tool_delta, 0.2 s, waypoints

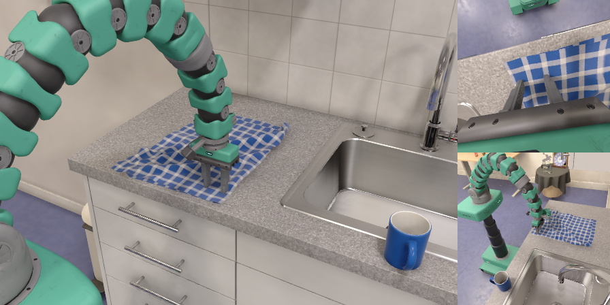R -37 698 1006, 1 100 1, -87 0 50, 40. Camera 713, 0 51 86, 100 1 0

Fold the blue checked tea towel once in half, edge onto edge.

R498508477500500500497
